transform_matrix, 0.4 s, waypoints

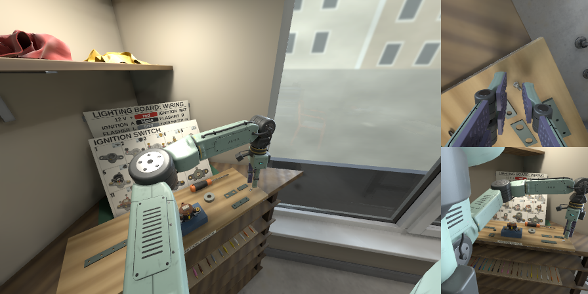R 591 -402 65, 1 0 -100, -91 40 0, 18. Base. Camera 236 -44 485, 77 -43 -47, -48 -87 0
matrix: -0.405 -0.914 0.006 0.591 -0.914 0.405 0.004 -0.402 -0.006 -0.004 -1.000 0.065; gripper: 0.018
base: 0.000 0.000 0.000

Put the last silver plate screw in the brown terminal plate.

matrix: 0.207 -0.978 0.003 0.592 -0.978 -0.207 0.000 -0.402 0.000 -0.003 -1.000 0.059
